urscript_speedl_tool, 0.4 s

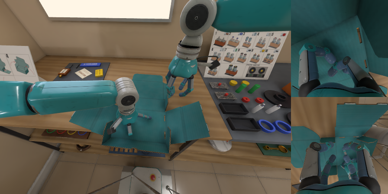R 115 259 257, -1 99 -11, -79 -7 -61, 38, tips 0 -28 123, 23 0 122, 0 24 122, -23 0 122. L -81 425 198, -10 100 -2, -96 -10 -28, 68, tips 0 -23 85, 19 0 91, 0 -105 99, -19 0 91. Base. Head 4 49. Camera 1222, 0 76 65, 100 0 0

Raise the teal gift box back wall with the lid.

speedl(in_tool([-0.110, -0.056, 0.113, -0.12, 0.11, -0.03]), a=5) # right
rq_move(173) # right
set_thumb([0.000, 0.003, 0.001]) # right
set_index([0.000, 0.000, 0.000]) # right
set_middle([0.000, 0.000, 0.000]) # right
set_ring([0.000, 0.000, 0.000]) # right
speedl(in_tool([0.000, 0.000, 0.000, 0.00, 0.00, 0.00]), a=5) # left
rq_move(148) # left
set_thumb([0.000, 0.000, 0.000]) # left
set_index([0.000, 0.000, 0.000]) # left
set_middle([0.000, 0.000, 0.000]) # left
set_ring([0.000, 0.000, 0.000]) # left
set_base([0.000, 0.000, 0.000])
set_head([0.00, 0.00])
